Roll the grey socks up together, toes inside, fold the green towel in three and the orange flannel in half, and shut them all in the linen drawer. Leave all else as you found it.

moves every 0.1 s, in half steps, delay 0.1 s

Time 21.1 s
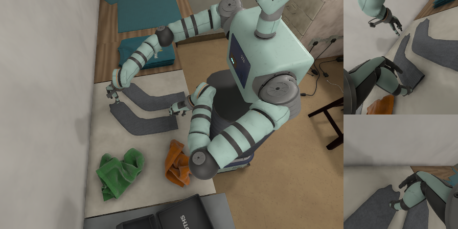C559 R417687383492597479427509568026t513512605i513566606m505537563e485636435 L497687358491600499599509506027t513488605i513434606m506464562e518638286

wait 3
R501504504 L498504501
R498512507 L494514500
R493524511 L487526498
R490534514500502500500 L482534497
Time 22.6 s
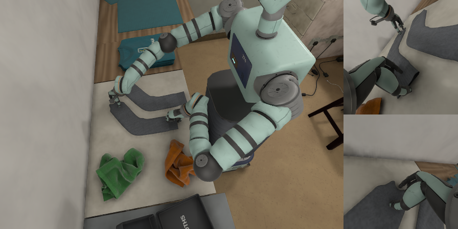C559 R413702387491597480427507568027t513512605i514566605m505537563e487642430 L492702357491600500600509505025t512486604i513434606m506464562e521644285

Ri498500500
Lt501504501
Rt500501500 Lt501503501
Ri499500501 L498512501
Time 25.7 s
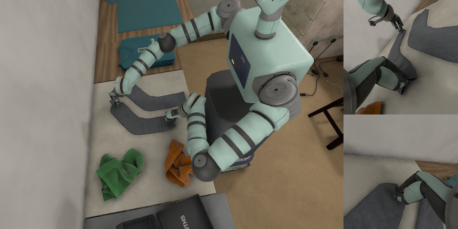C559 R415701385492597479427509568000t513533603i514547604m505538555e487642432 L489701357491600499600509505000t514467603i515455604m506462553e521644285

R504446505e489474512 L504448505
R504432507e489466518 L504432507e484458501
R506422511 L506422511e480448504
R507422515 L507422517e478448511
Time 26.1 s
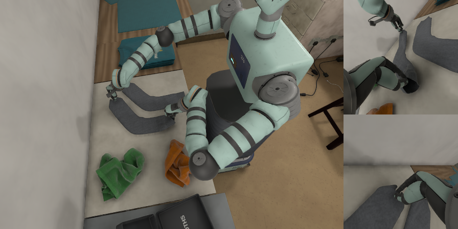C559 R415688386492597479427509568000t513533603i514547604m505538555e485637436 L490688358491600500599509505000t514467603i515455604m506462553e518637285

R508426518t500503499i501496499 L509428522
R512446525503498501500t500505499i501495499m500500499 L512444532501498496500
R515464535503496503500t500506498i501494498 L517464541500496494500
R516490545506496505500t500507497i501493497 L519490553500496494500
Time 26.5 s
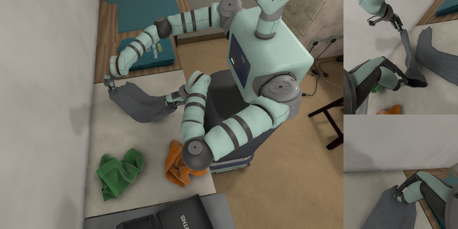C559 R417675390491598480426507567000t513534603i514546604m505538554e483631443 L492675363493600500600507506000t514467603i515455604m506462553e513627290

R518512551506494506500t500509497i501491497m500500499 L521512560499496492500
R520526550506494505500t500508497i501492497 L524524562501496491500i500509497
R520532548503496503500t500507498i501493498 L525532559502496493500
R518536545503498503500t500505498i501495498 L523536553
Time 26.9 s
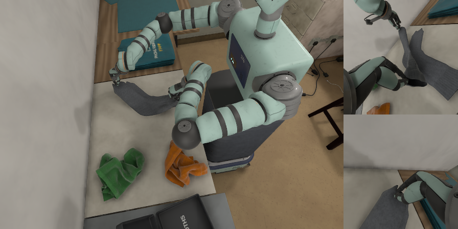C559 R420678401488598483424502564000t513534603i514546604m505538553e484633456 L496678377499600500600501509000t514468603i515456604m506462553e506625304

R518538543t500503499i500497499 L523538552t501490496
R517540539m500500501 L521540548i502509496
R516540537 L520540542
R515540533 L517538539
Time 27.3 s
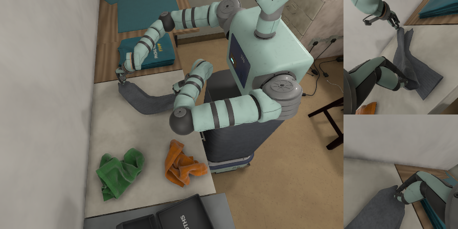C559 R424688411487598484423500564000t513533604i514546604m505538553e487637465 L500688388500600500600500510000t513468603i514456604m506462553e504631318

R513538527m500500501 L517538532
R509534522 L512534525e510540524
R507528515 L510530520
R507520508 L508520512
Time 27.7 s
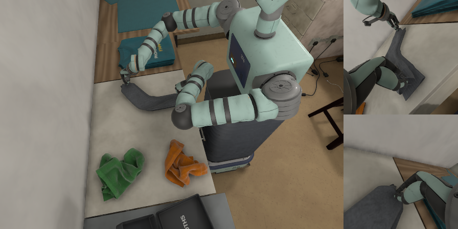C559 R426696417487598484423500564000t513533604i514546604m505537554e490641470 L503696395500600500600500510000t514468603i515456604m506462553e505638327

R506510505 L506512506
R503502503
hold
R504498499
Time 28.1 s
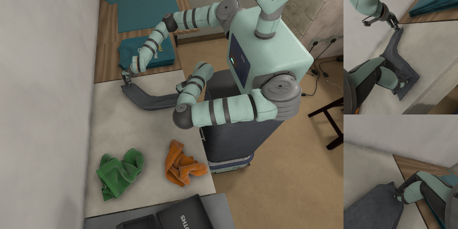C559 R426699418487598484423500564000t513533604i514546604m505538555e491643472 L504699396500600500600500510000t514468603i515456604m506462553e506642329

hold
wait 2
R501496497
R501496496
hold
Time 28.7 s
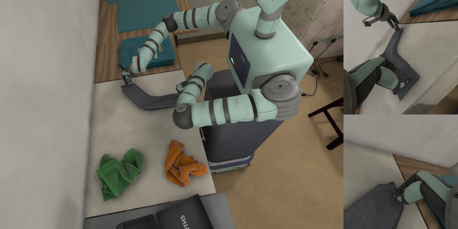C559 R426699418487598484423500564000t513533604i514546604m505538555e491643472 L504699396500600500600500510000t514468603i515456604m506462553e506642329

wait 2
Rt500501500i500499500m500500501 Lt500492497i500507497m500500501
Rt500493501i500506501m500500502 Lt500502500i499496500m500501504
Rt499485501i499514501m500498504 Lt499513501i498485501m500501506
Rt500483501i499517501m500500503 L503498497t500517501i499481501m499501508
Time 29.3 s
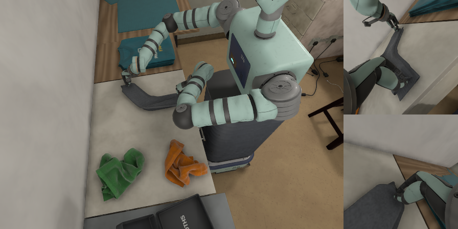C559 R426699418487598484423500564000t513531604i514548605m505537556e491643471 L504699396500600500600500510000t513468603i514454604m506463555e506642329

Rm500500502 Li499484501
Rt500493500m500500502 Lm500500504
Rm500500504
hold
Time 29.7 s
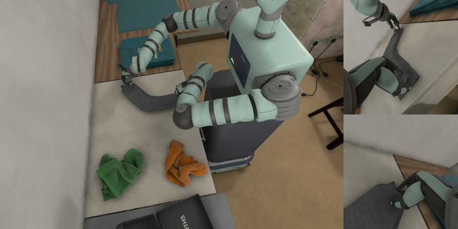C559 R426699418487598484423500564022t513516605i513563606m505537559e491643471 L504699396500600500600500510021t513484604i513437605m505464562e506642329

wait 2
R502496499 L504496499
hold
R501496502e497492499 L506496500
hold
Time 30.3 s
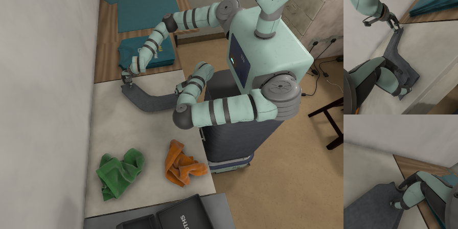C559 R426699418487598484423500564023t513515605i513564606m505537562e491643471 L504699396500600500600500510023t513485604i513436605m506464562e506642329

R500496500 L506498500
R498496501 L506498500
R498496501 L506498498
R501496502 L506498498
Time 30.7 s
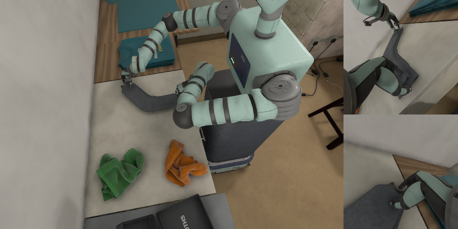C559 R425699419487598484423500564023t513515605i513564606m505537562e491642471 L505699397500600500600500510023t513485604i513436605m506464562e506642329

R501496502 L506496500
R500496500 L506496500
R500496500 L506496500
R500496500 L506498500
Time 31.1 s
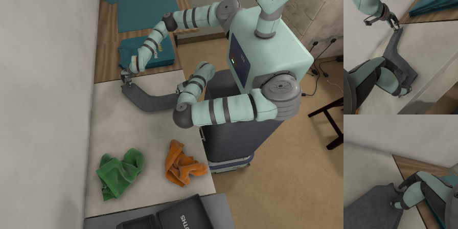C559 R425699419487598484423500564023t513515605i513564606m505537562e491642472 L505699397500600500600500510023t513485604i513436605m506464562e506641330

R500496500
L504496499
R502492499499500498500t500496500i500504500 L504492499
R502486499497502497500 L504486499
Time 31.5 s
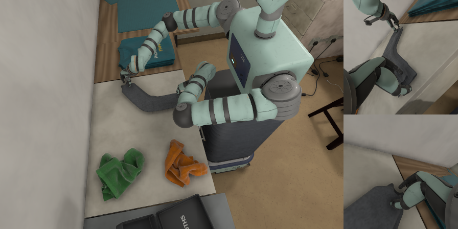C559 R424699420487598484423500564023t513515605i513564606m505537562e491642471 L506699397500600500600500510023t513485604i513436605m506464562e506641330

R501476497496502493500 L501474497
R501466497494504489500 L501462497
R499460498494504487500 L497456490500504500500
R499460498491504486500 L489452478500508500500
